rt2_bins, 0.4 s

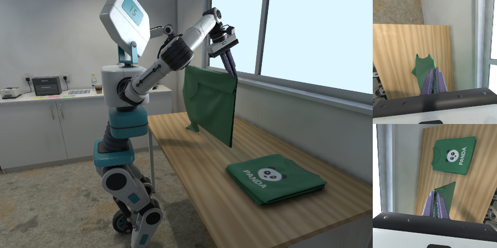R 499 -303 1224, 47 0 -88, -88 0 -47, 8. L 501 325 1225, 46 0 -89, 89 0 46, 7. Base. Camera -48 -1147 1338, 33 88 -34, 94 -35 0

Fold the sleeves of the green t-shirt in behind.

0 150 128 105 128 128 128 240 151 128 104 128 128 128 239 128 128 128
